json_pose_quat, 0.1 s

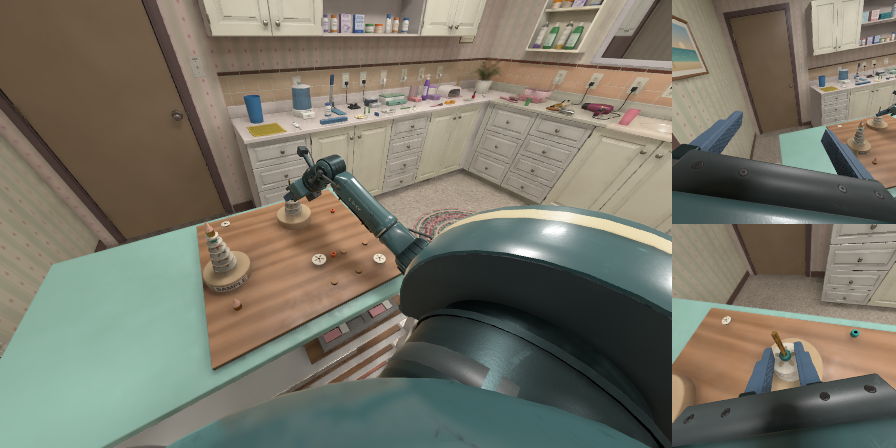R 630 -370 974, 75 14 -65, 18 -98 0, 28. L 338 367 1315, 93 -35 -7, -35 -86 -38, 110. Base. Head -43 40. Camera 92 -58 1361, 56 -52 -64, -68 -73 0
{"right": {"position": [0.630, -0.370, 0.974], "rotation": [0.037, -0.904, -0.083, -0.417], "gripper": 0.028}, "left": {"position": [0.338, 0.367, 1.315], "rotation": [0.009, -0.680, 0.268, -0.682], "gripper": 0.110}, "base": [0.000, 0.000, 0.000], "head": [-0.752, 0.698]}

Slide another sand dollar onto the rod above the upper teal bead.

{"right": {"position": [0.613, -0.372, 0.982], "rotation": [0.038, -0.904, -0.083, -0.418]}}
